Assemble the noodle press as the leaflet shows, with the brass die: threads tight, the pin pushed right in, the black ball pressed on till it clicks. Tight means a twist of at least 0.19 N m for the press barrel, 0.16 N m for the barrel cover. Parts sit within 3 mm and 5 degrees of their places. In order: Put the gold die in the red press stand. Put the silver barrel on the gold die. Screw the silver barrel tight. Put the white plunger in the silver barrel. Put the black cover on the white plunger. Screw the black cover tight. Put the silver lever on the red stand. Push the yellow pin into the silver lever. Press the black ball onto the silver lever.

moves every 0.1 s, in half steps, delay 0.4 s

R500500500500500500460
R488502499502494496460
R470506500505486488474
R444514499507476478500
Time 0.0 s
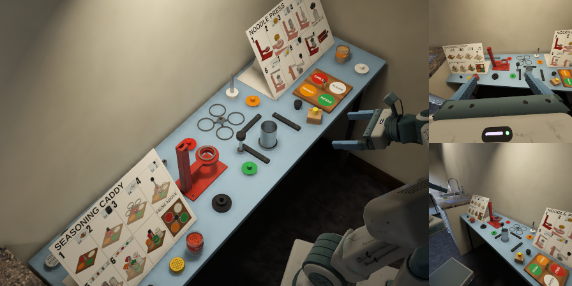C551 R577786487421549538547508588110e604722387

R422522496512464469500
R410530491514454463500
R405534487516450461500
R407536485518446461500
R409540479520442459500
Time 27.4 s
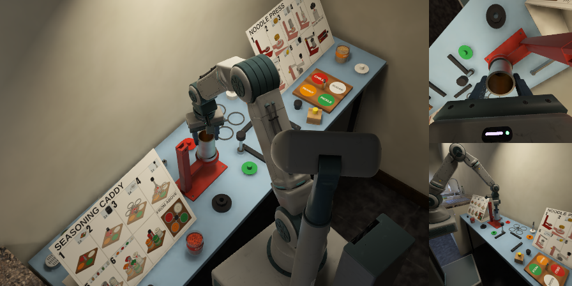C551 R484855537499600501402500480057e518734485

R498502498500622502500e471504484
R498502498500622502500
R498502498500622502500
R498502498500622502500
R498502498500622502500
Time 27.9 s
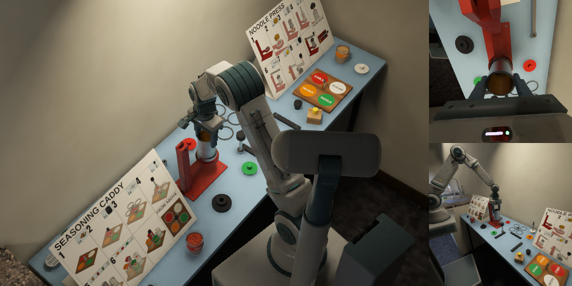C551 R484855537500600501441499581057e508735479

R500502498500622502500
R500502498500620502500
R500502498500620502500
R500502498500614502500
R498502498500576502500
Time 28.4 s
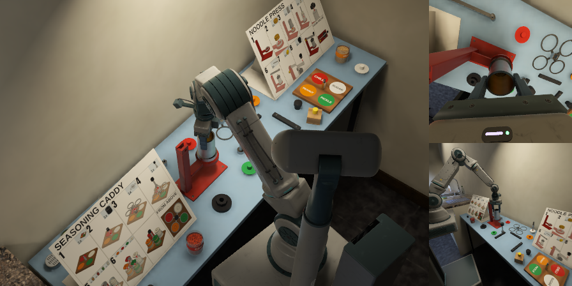C551 R484855536499600501542499591057e499737473

R498502498500532502500
hold
hold
R500498500500500500500
hold
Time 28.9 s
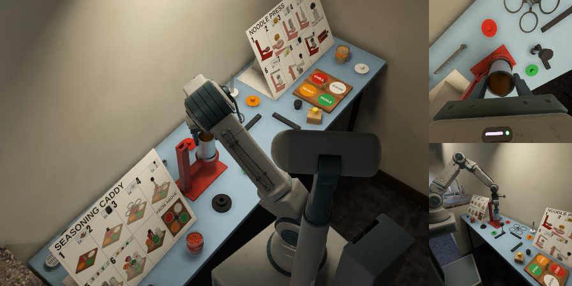C551 R485856536500600501596500529057e492740469

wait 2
R500500500500500500512
hold
R500500500500496500500
R500502500500462502500
R500502498500418500500
R502502500500388500500
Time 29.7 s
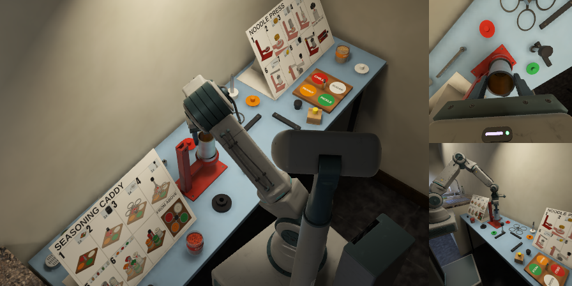C551 R485856536500600501596500528069e491740469

R500500498500380500500
R500500500502380500500
R500500500502380500500
R500500500502380498500
R500498500500380498500
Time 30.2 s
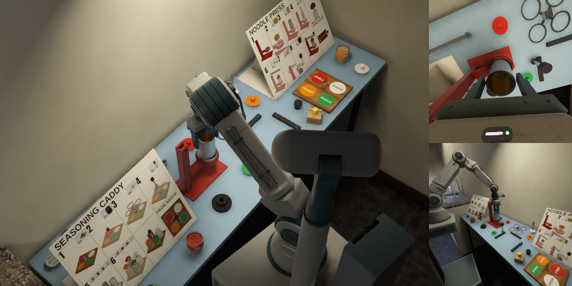C551 R484856536499600501573500568069e496738472

R500500500500380498500
R500500500500380500500
R500500500500380500500
R500498500500380500500
R500500500500380500500
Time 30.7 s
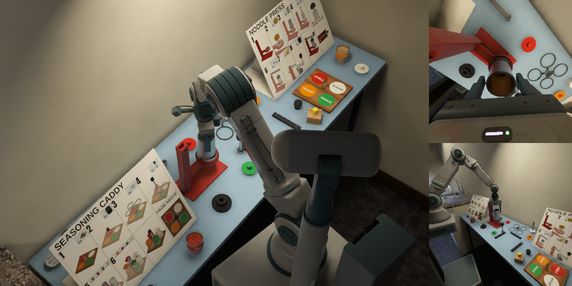C551 R484856536499600502467498594069e507735478

R502500500500380500500
R502500500500380498500e541500524
R500500500500380498500
R500500500500380500500
R500500500500380500500
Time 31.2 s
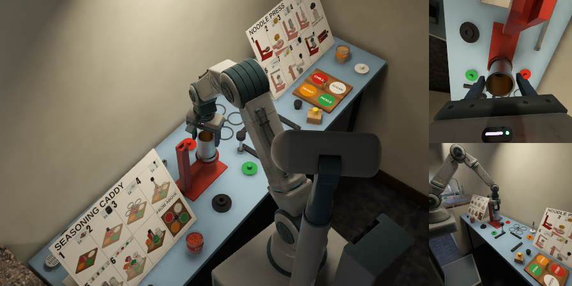C551 R484856536499600501404498529069e514734482

R500500500500380500500
R500500500500380500500
R500500500500380500500
R500500500500380500500
R500500500500380500500
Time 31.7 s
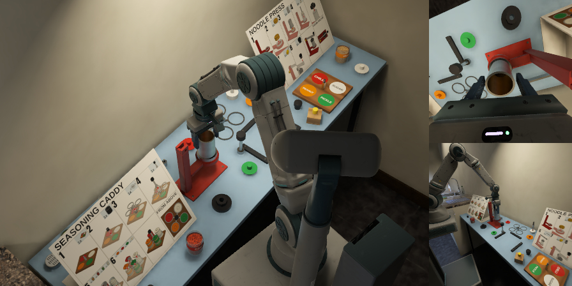C551 R484855536499600501435500424069e525734489

R500500500500380500500
R500500500502380500500
R500500500502380500500
R500500500500380500500
R500500500500380500500
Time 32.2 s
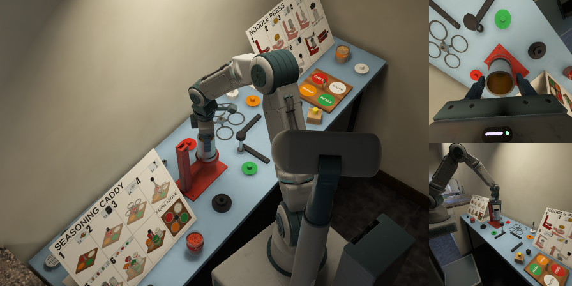C551 R484855536499600501533501406069e534737495

R500500500500380500500
R500500498500384500500e541526526
R500500500500418500500
R502500500500462500500
hold
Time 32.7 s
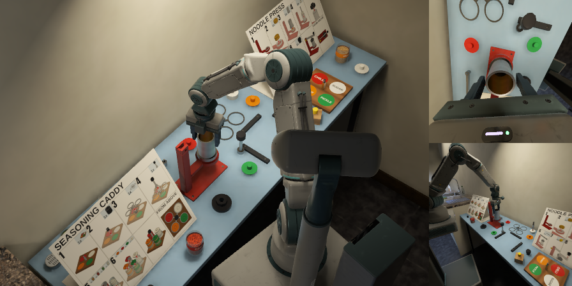C551 R484855536499600501598501482069e543741500

hold
hold
R500500500500500500478
hold
hold
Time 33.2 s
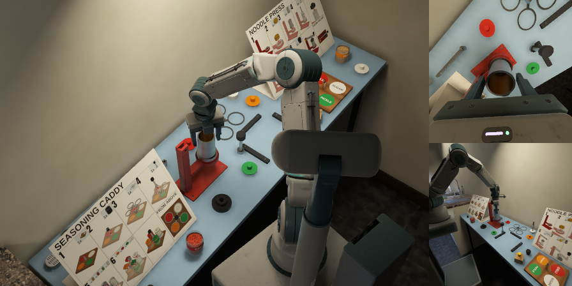C551 R484855536499600501596501529069e547744503

hold
R498500500500518500500
R498500500500560500500
R498500500500600500500
R500500500500618500500
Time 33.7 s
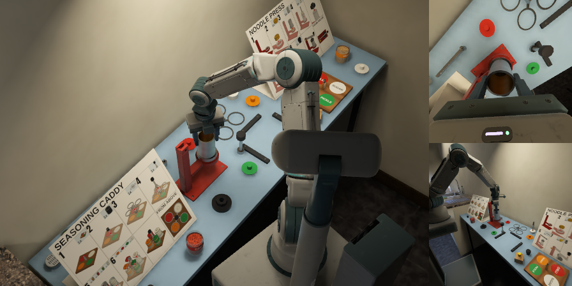C551 R484855536499600501596501529057e547744503

R500500500500620500500
R500500500500620500500
R500500500500620500500
R500500500500622500500
R502500500500620500500
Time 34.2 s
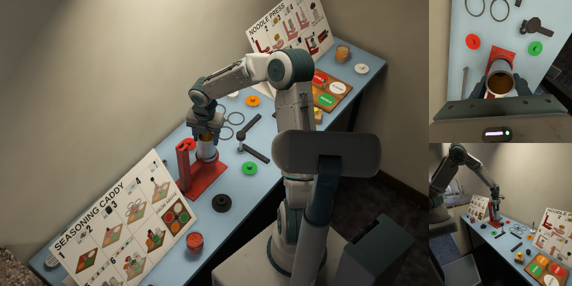C551 R484855536499600501588501453057e539739498

R502500498500620500500
R502500498500620500500
R502500498500620500500
R502500498500620500500
R502500496500620500500
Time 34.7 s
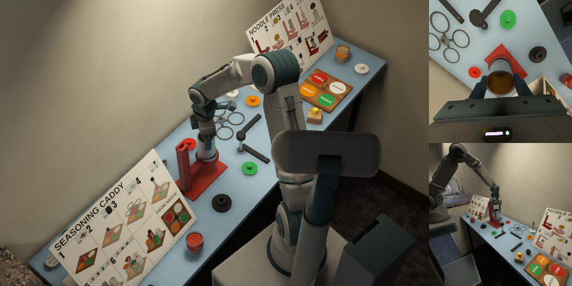C551 R484856537499600501503501400057e530736492

R500500496500622500500
R500500496500620502500
R500500496500620502500
R500500496500620502500e473498485
R500500496498620502500
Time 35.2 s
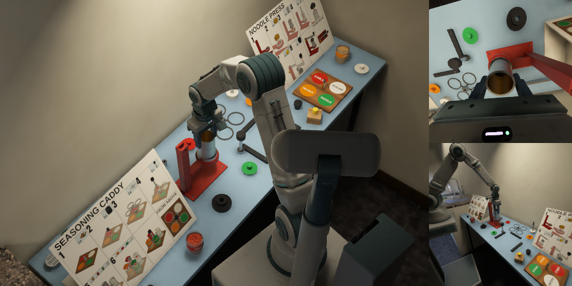C551 R484856537499600502415500448057e521734487

R500500496500620502500
R498500496500620502500
R498502496500620502500
R498502496500620502500
R498502496500620502500
